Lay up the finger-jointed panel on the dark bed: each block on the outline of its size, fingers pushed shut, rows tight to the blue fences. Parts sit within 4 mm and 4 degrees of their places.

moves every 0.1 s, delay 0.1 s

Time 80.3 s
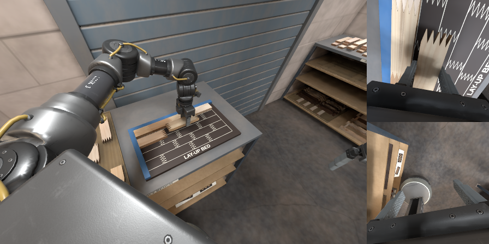C548 R627607289500600500587500451110e643519233 L503647380500600500547500412047e451553361 E529549

L498507499
L497514498
L495520497
L495519498
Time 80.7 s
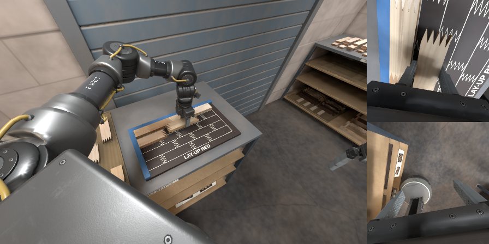C548 R627607289500600500587500451110e642519233 L503648380500600500547500412047e451555361 E529549

L492514497
L490508495
L488503493
L488501493499501501500
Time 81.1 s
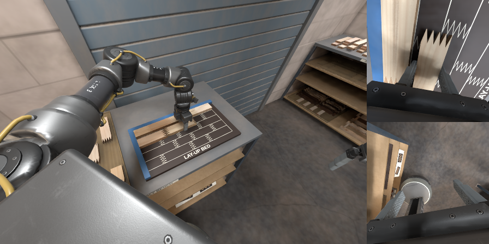C548 R627607289500600500587500451110e643519233 L500655379500600500547500412047e449558361 E529549

L488500493
L488501494499500502500
L488501495
hold
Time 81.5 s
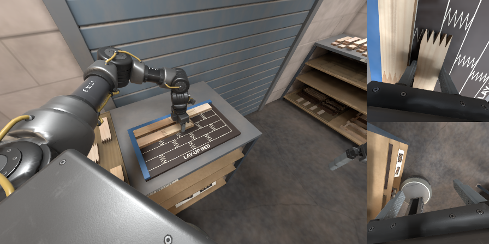C548 R627607289500600500587500451110e642518233 L496655376500600500546500411047e444558360 E529549

R497498500 L491501497
hold
L493501497
L494501498
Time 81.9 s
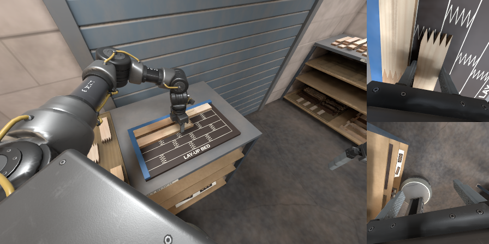C548 R627607290500600500587500451110e642518233 L495655376500600500546500411047e443558361 E529549

L497501499499500501500
R498498498 L499501499500500500510
L499501499500500500507
hold
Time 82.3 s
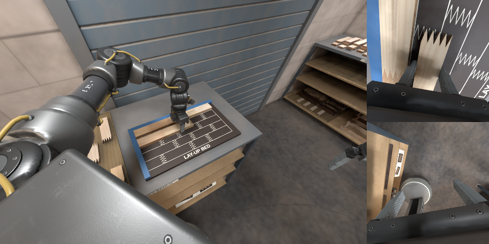C548 R627607290500600500587500451110e642519233 L496656377500600500546500411047e444558361 E529549

hold
L500495500
R501500499 L501485500
L496477498500498500500
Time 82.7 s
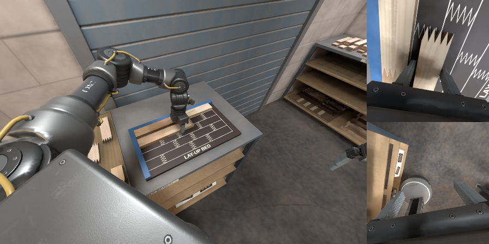C548 R627607289500600500587500451110e643518233 L496655376500600500546500411054e444558361 E529549

L485475494500493500500
R499500500 L470481489500488500504
L459490486500483500500
L453497484499481500500
